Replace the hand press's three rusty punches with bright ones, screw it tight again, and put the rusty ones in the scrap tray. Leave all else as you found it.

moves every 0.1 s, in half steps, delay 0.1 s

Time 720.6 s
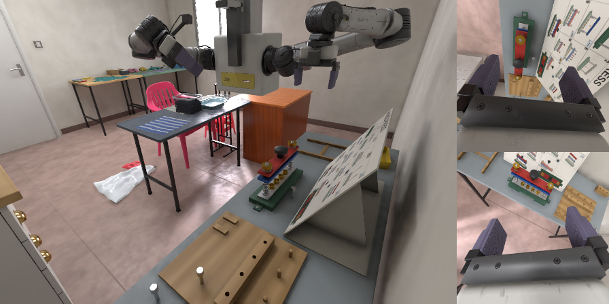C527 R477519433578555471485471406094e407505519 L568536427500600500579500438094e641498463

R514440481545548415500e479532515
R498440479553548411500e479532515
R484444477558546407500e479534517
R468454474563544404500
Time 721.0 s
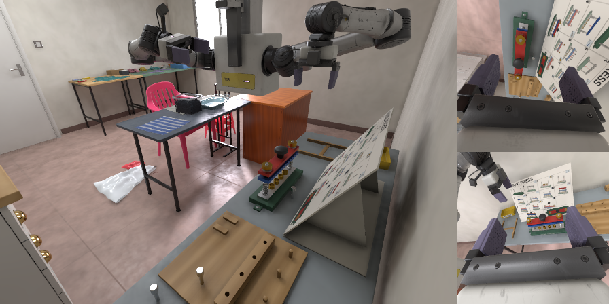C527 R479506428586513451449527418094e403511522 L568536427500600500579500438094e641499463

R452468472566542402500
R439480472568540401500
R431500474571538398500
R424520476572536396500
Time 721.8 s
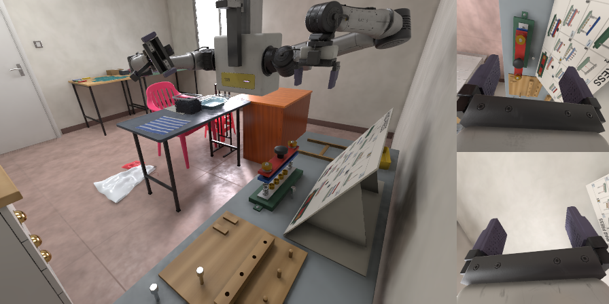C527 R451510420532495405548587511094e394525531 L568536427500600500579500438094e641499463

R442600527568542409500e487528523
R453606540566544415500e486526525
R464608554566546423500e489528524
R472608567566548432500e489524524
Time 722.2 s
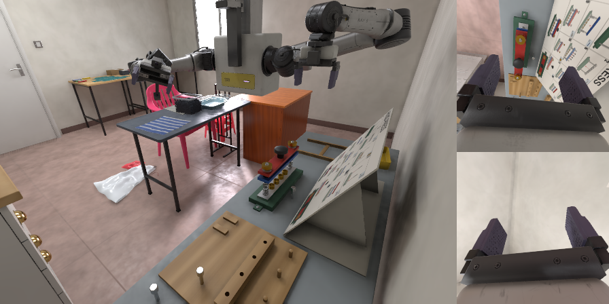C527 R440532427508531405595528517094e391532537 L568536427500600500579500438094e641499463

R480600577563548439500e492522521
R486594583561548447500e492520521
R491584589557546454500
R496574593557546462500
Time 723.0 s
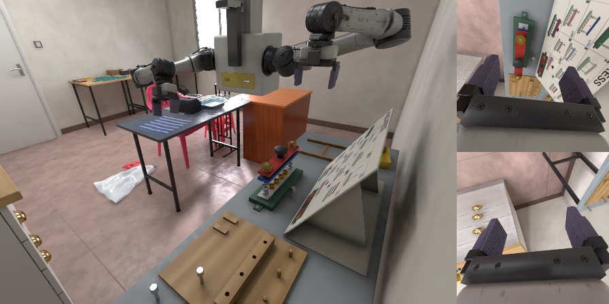C527 R436567465500592460581476446094e388541547 L568536427500600500579500438094e641499463

R499524575538528492500e499514512
R499518566533524495500e496508513
R500514558528520498500e497508512
R499508548523514498500e500508506
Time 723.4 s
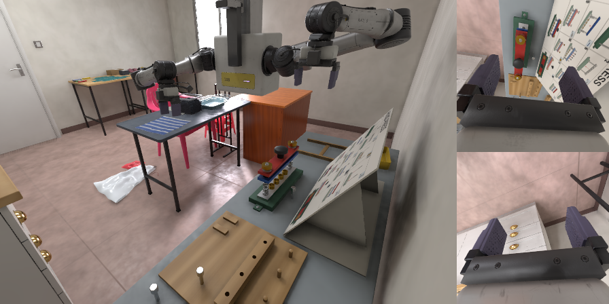C527 R436572481501599486567489426094e387544550 L568536427500600500579500438094e641499463

R500506537519512499500
R499504527515510500500
R499502518510506501500
R500500508
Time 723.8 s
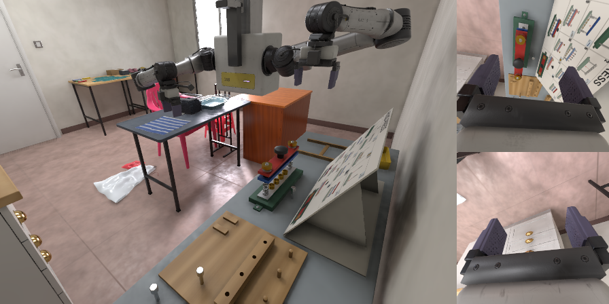C527 R436573489500600499560499420094e387545552 L568536427500600500579500438094e641499463

hold
hold
hold
L500502500500502500500
L496506499502506501500
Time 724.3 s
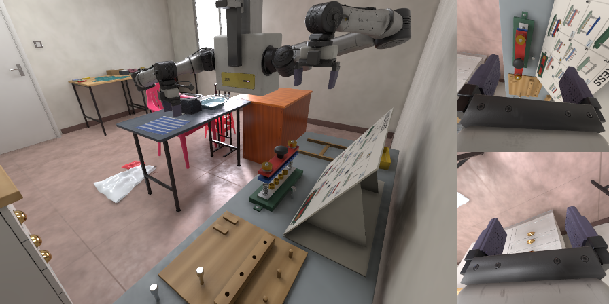C527 R436573489500600500560500420094e387545552 L568536427500600500579500438094e641499463

L493514496503510503500e498520487
L490520493503516505500e499532483
L485528494505524506500e495540476
L479536494506532508500e494550471
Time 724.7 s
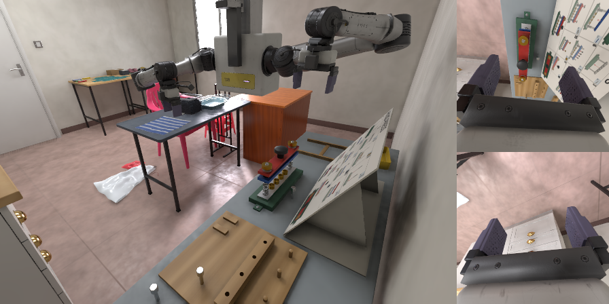C527 R436573489500600500560500420094e387545552 L567539426498600502572503431094e641502460

L471542492505538510500e489558466
L463544491505544510500e483564460
L454548493505550510500e474568453
L443552496503554511500
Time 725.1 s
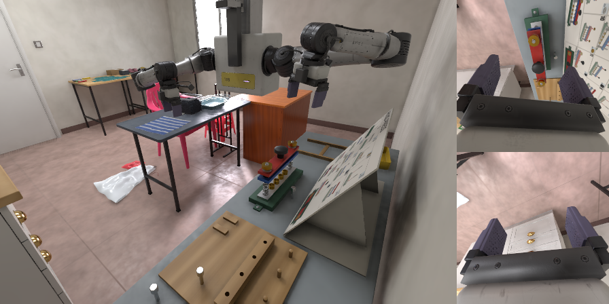C527 R436573489500600500560500420094e387545552 L560549424492599509547511413094e638515453

L432554499503560511500e452576442
L424552503503566511500e440574441
L414548508501570513500e429568442
L406544515498574514500e421562444
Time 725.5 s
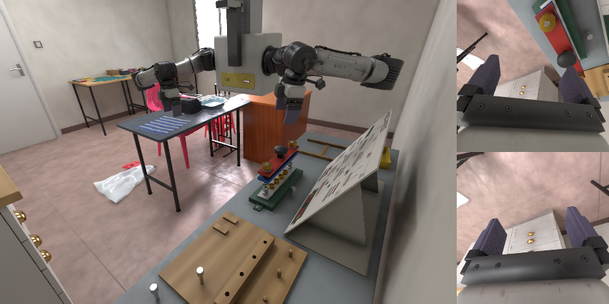C527 R436573489500600500560500420094e387545552 L544560425489598515501516401094e628531441

L402540522496576513500e413556448
L399536527495578511500e406548450
L397530533493578510500e397540453
L398522537491578510500e393530459
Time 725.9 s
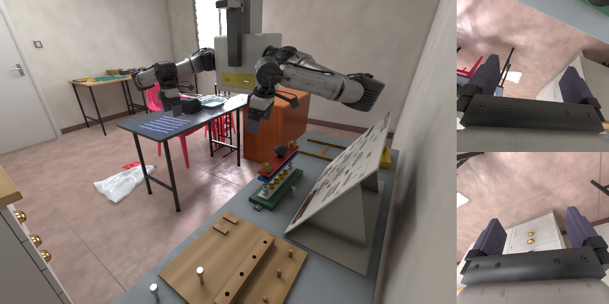C527 R436573489500600500560500420094e387545552 L523569430491598519445511417094e609543429

L403518541490578507500e389522466
L408514544488576507500e396512472
L414510546486572506500e396504478
L425506545486566504500e404502485
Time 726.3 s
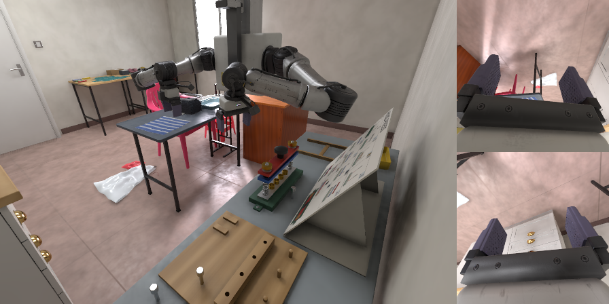C527 R436573489500600500560500420094e387545552 L502572439495599514408501461094e585548422

L433502543487560502500e409496490
L443502540487554501500e421490494
L450502536489548501500e432490497
L460500532492540500500e442490500
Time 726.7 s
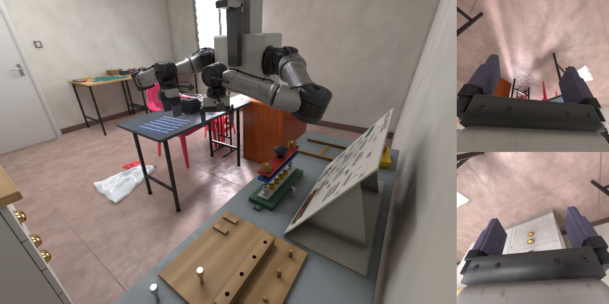C527 R436573489500600500560500420094e387545552 L488573448499600506400499505094e565547419

L469500527492532500500e452488501
L478500519494522500500
L487500511496514499500
L494500505498506499500
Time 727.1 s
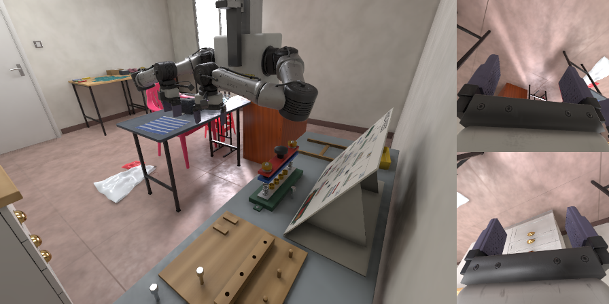C527 R436573489500600500560500420094e387545552 L482573453500600501404500526094e554545419

hold
hold
hold
B501500502
B503500507
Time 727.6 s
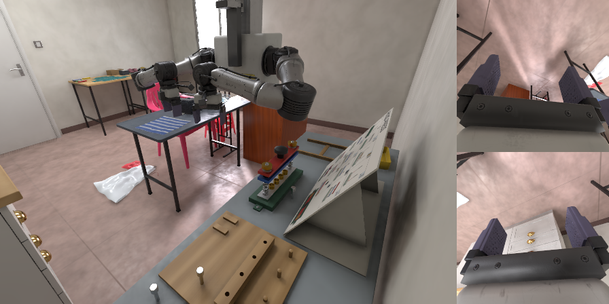C527 R436573489500600500560500420094e386545551 L481573454500600500404500528094e553545419

B505500513
B508500520
B510500528
B513500534
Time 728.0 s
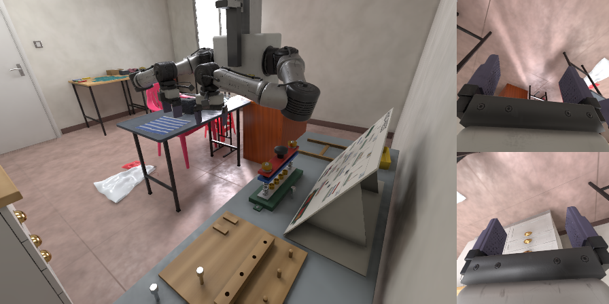C527 R437573484500600500563500422094e385545545 L484573451500600500403500524094e557545419

B516499540
B520498546
B522498552
B525496557
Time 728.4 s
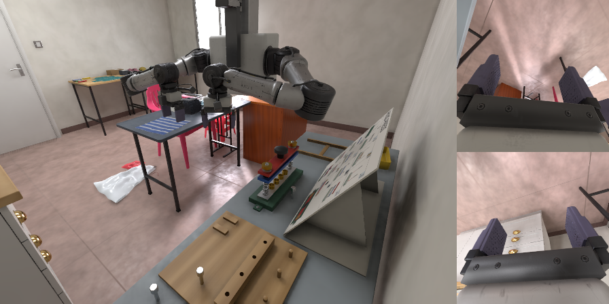C527 R442573469500600500572500430094e383545523 L492573441500600500401500512094e568545418

B527494562
B530493566
B533491570
B535488574
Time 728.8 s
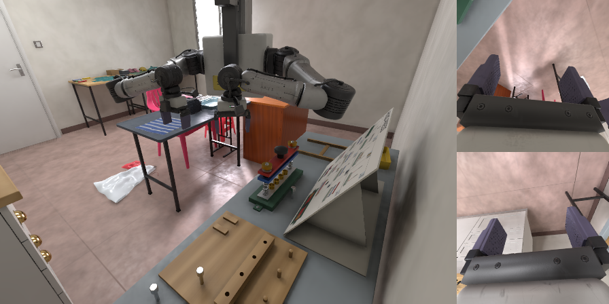C527 R450573447500600500583500445094e383545489 L505573429500600500400500494094e584545420

B536485577
B536483580
B536480582
B536477583
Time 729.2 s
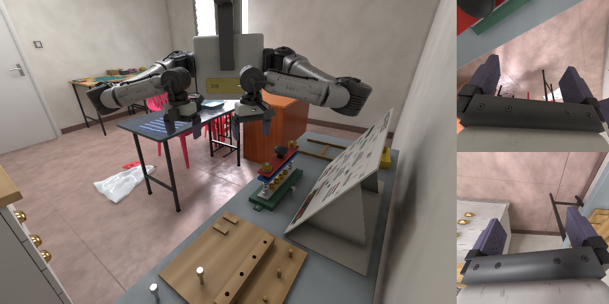C527 R463573421500600500594500465094e387545447 L520573416500600500404500471094e599545427

B536474584
B534472584
B532470584
B530468584
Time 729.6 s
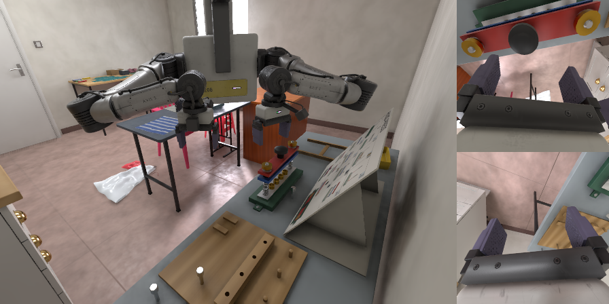C527 R479573400500600500600500490094e399545405 L535573409500600500415500448094e609545439

B527467582
B524467580
B520467578
B517468575
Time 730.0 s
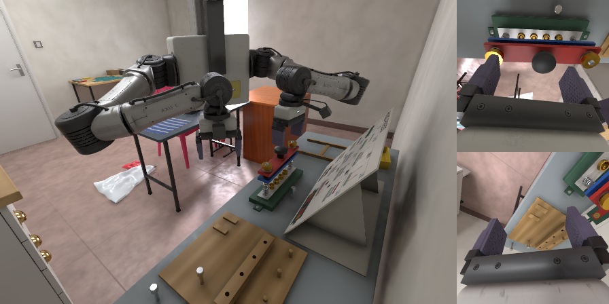C527 R495573385500600500599500515094e417545371 L548573409500600500431500428094e612545456

B515470571
B512471567
B509473563
B507475558
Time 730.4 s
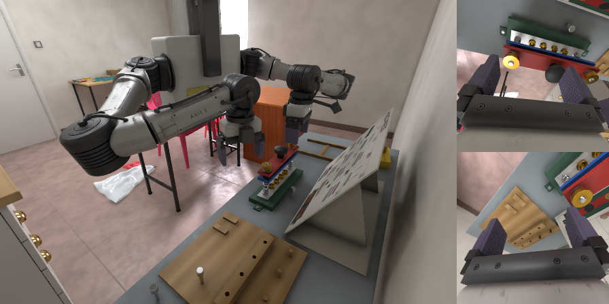C527 R510573379500600500593500536094e436545349 L556573414500600500448500415094e608545474

B505478553
B503481547
B502484541
B502486534
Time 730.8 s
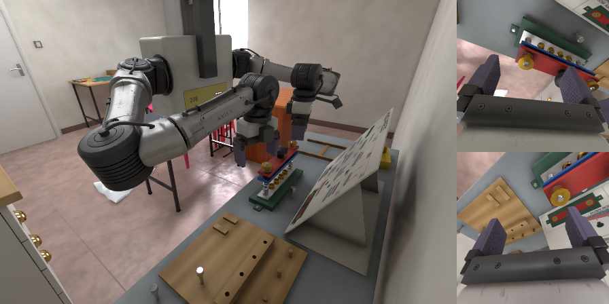C527 R519573379500600500586500551094e452545337 L559573421500600500462500407094e601545489

B501489528
B500492522
B500494515
B501497508
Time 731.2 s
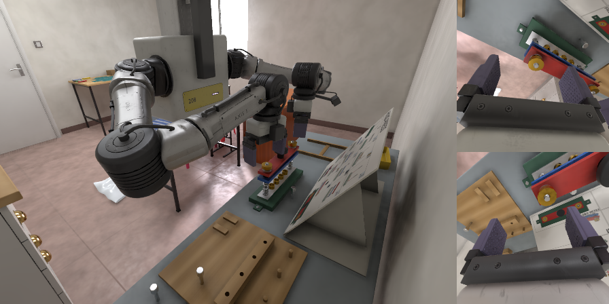C527 R525573381500600500581500559094e461545332 L561573425500600500471500404094e596545497

hold
hold
hold
hold
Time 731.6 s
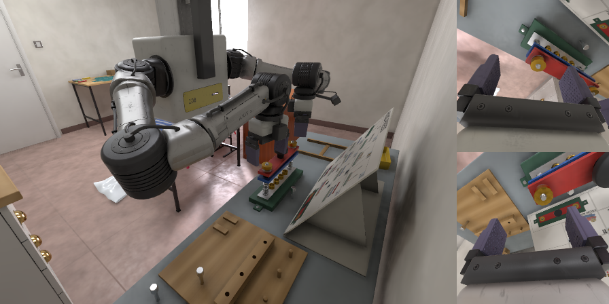C527 R526573381500600500580500560094e463545332 L561573426500600500472500404094e596545498

hold
hold
hold
hold
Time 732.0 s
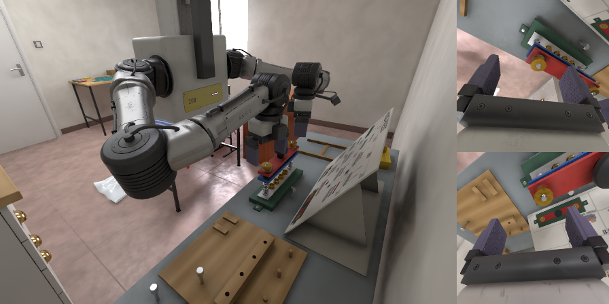C527 R526573381500600500580500560094e463545332 L561573426500600500472500404094e596545498

R506504508500516500460e509482498 L487512486500514500460e499492487
R514508517500532500460e518478503 L476526474500528500460e500486473
R517508520500538500460 L483536480500532500460e497498480
R515512519500538500500 L495538494500528500500e497512497
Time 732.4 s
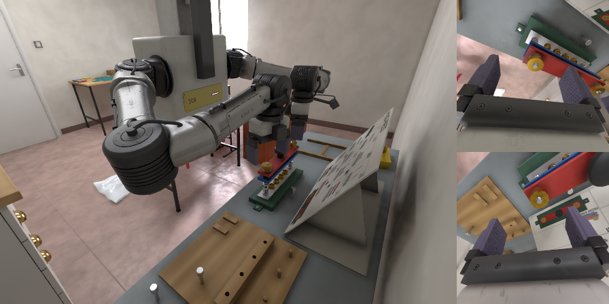C527 R527574383500600500587500550094e465543332 L558576424500600500462500407094e595544495

R511520518500538500500 L499526502500516500460
R507524512500536500460 L500508500500506500468
R503526503500536500465
R502524501500534500500
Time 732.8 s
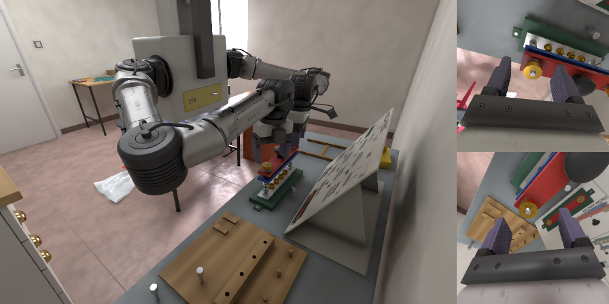C527 R530578386500600500597500523070e468546334 L558581423500600501450500413058e595545495

R500514500500520500500
R500504500
hold
hold
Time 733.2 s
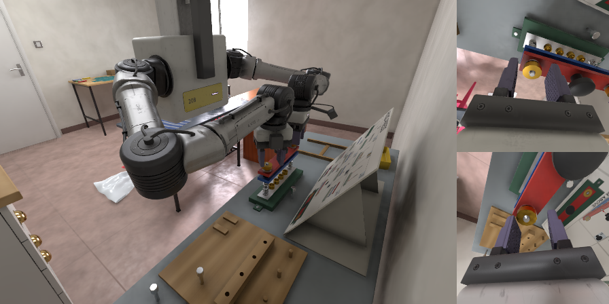C527 R530581386500600500600500507044e468548334 L558581423500600501450500413044e595545495

hold
hold
R500500500500546500500 L500500500500542500500
R500500500500586500500 L500500500500586500500
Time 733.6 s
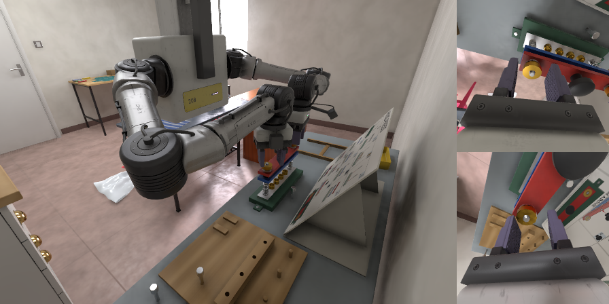C527 R530581386500600500600500504044e468548334 L558581423500600500447500415044e595545495

R499500502500564500500 L500500500500604500500
L500500500499606502500
R500500500 L500500500499606502500
R500502500500500500500 L499502502500598500500
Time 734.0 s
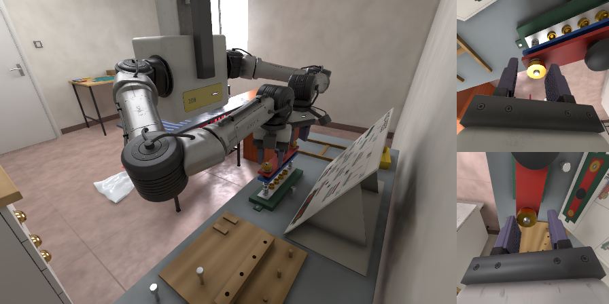C527 R530581387500600500594500467044e468550335 L558581423500600500403500476044e595543495

R496512501 L494510505500562500500
R491522504 L490520505
R488524505 L488524507
R486526506 L488524507
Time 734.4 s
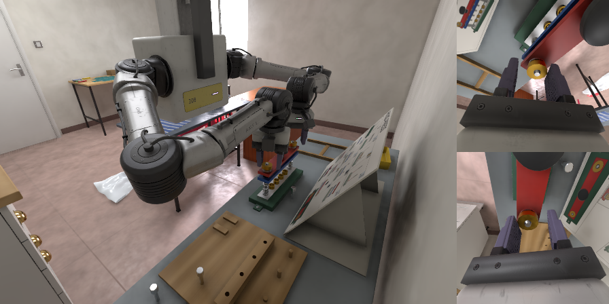C527 R529583387500600500594500466044e467551335 L557583423500600500401500513044e595543495

R486528506499500502460 L486526506500500500460
R486528506499500502460 L486526506500500500460
R486528506500500500460 L488526507502498501460
L488526507
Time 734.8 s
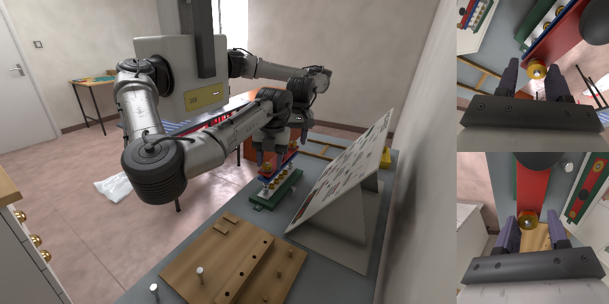C527 R529583387500600501594501466039e467551335 L556583423499600499401499514038e595544496

R494526505498500499465 L497512503501498498466
hold
R495528503
hold
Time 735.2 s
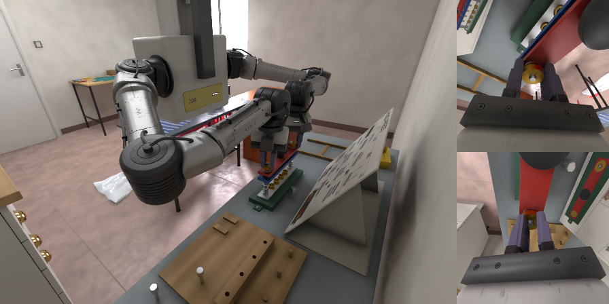C527 R528583387500600500594500467012e467551335 L555586424500600500401500513030e595545495

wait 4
R499512502
R499500502500500500535e501492498
R499496502
hold
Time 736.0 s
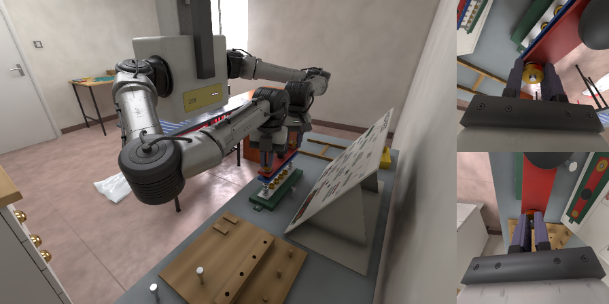C527 R527583387500600500594500467009e466551335 L555586424500600500401500513030e595545495

hold
hold
hold
hold
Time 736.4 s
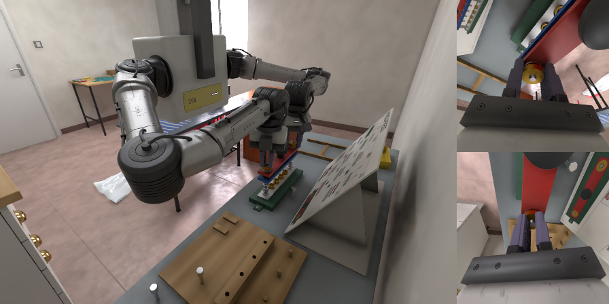C527 R527582387500600500594500467016e466550334 L555586424500600499401500513030e595545495

hold
hold
hold
hold
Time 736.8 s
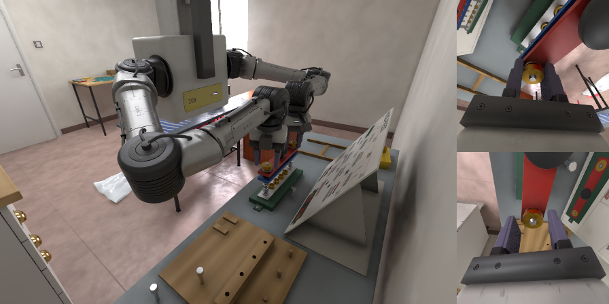C527 R527582387500600500594500467044e467550334 L555586424500600499401500513030e595545495

hold
hold
hold
R499502502
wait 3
R499510502
R499518502
R499520502
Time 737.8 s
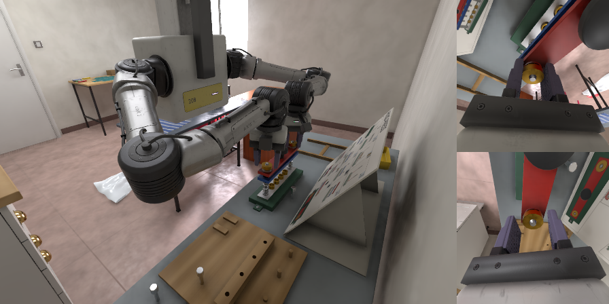C527 R527583388500600500594500467044e467551335 L555586424500600499401500513030e595545495

R498516499
R500510500
hold
hold
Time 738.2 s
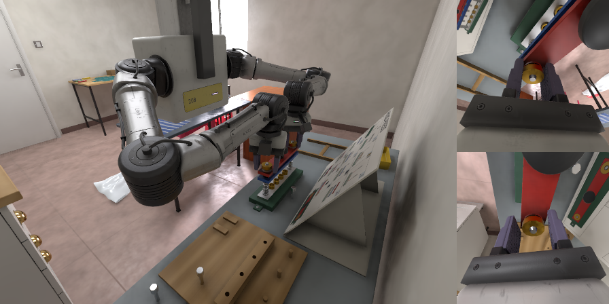C527 R527586387500600500594500467044e466552335 L555586424500600499401500513030e595545495

R499500502500500500460
R498500501500500500460
R498500499500500500460
R500500500
R499500502500500500460
R499500502500500500467
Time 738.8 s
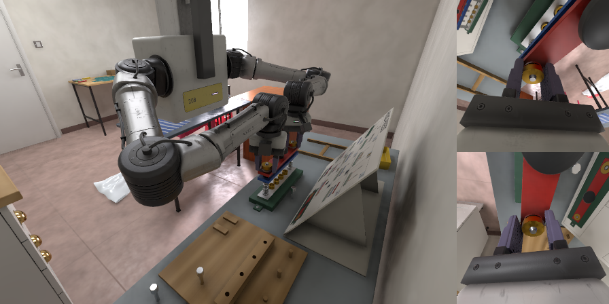C527 R527586387500600500594500467033e466552335 L555586424500600499401500513030e595545495

hold
hold
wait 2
R499500502499454502500 L499502502500454500500
R499500502499406502500 L499502502502406501500
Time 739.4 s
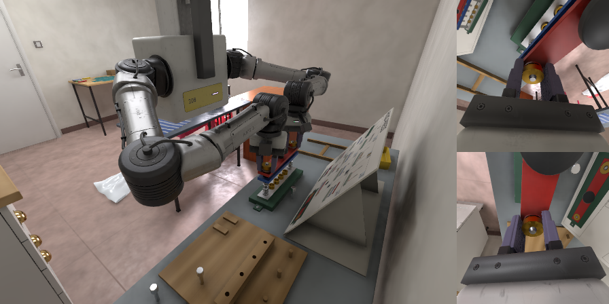C527 R527586387500600500598500479029e466552335 L555586424500600499400500500030e595546495

R499500502500390500500 L499502502502388501500
R499500502500390500500 L499502502500386500500
R498500501500388500500e502478494 L499502502500386500500
R498500501500388500500 L499502502500386500500e498512501
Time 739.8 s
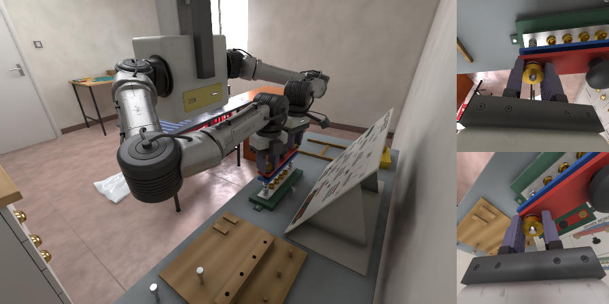C527 R527586387500600500587500549029e466550334 L555586424500600500425500434029e594548495

R498500501499388502500 L499502502500386500500
R498500501499388502500 L499502502500388500500
R498500501499388502500 L499502502500388500500
R498500501499388502500 L498502501500386500500e500500500
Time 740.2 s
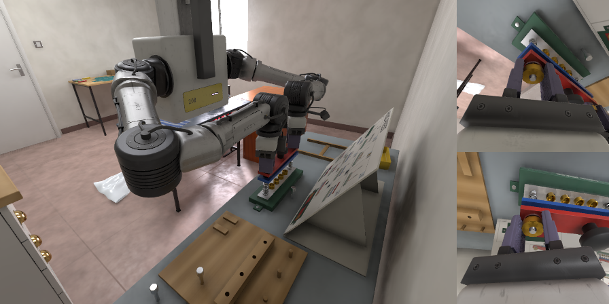C527 R527586387501600500521500598029e466546333 L556586424500600500499500400029e594551496

R498500501499388502500 L498502501500386500500e502490499
R498500501499390502500 L499502502500388500500
R498500501499390502500 L499502502500390500500
R498500501500388500500e502482499 L498502501500388500500e500500500
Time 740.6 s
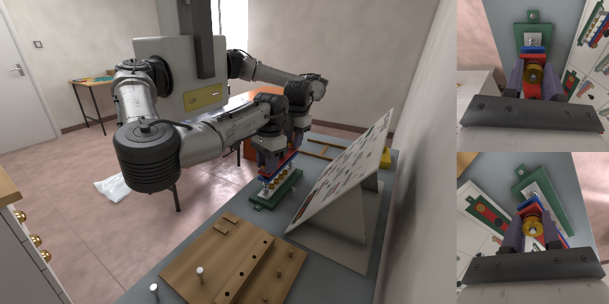C527 R527586388501600500442500581029e467543333 L555586424500600500574500433029e593552496

R498500501500388500500 L500502500500388500500e502488499
R498500499500388500500 L500502500500388500500
R498500499500388500500 L500502500500388500500
R498500499500388500500 L500502500500388500500e502492499
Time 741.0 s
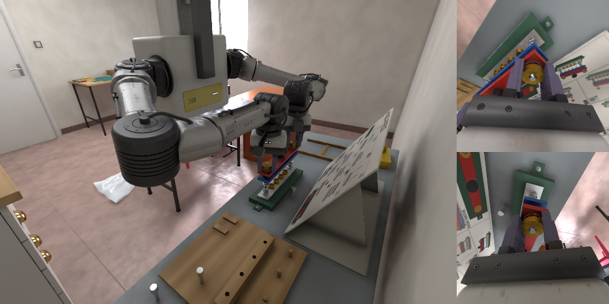C527 R527586388500600500401500511029e467539332 L555586424500600500599500510029e593552495

R498500499500388500500 L500502500500388500500
R500500500500388500500 L500502500500388500500e500500500
R500500500500390500500 L500502500500388500500
R500500500500390500500 L500502500500388500500e502494501
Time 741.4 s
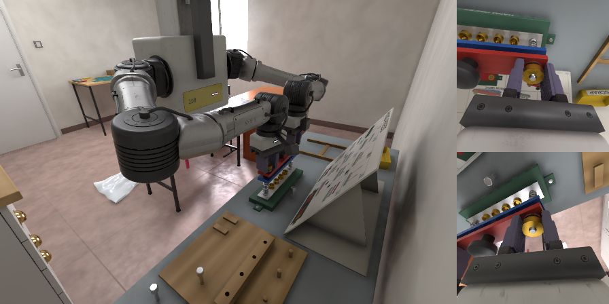C527 R527586388500600500426500433029e467537332 L555586424500600500559500581029e593552495

R500500500500388500500e502482499 L500502500500388500500
R500500500500388500500 L500502500500390500500e499504502
R500500500500388500500 L500502500500388500500
R500500500500396500510 L499502502500396500510
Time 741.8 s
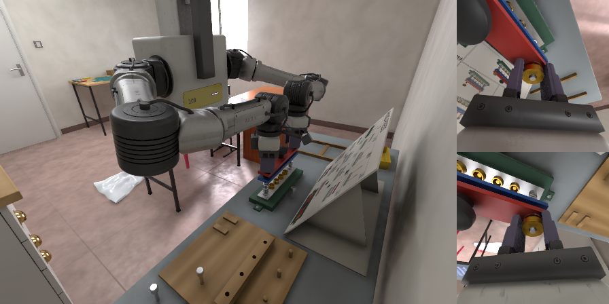C527 R527586388500600500499500400029e468534332 L555586424500600500480500598029e593551495

R499500502500434500509 L499502502500434500509
hold
L500502500500496500500
hold
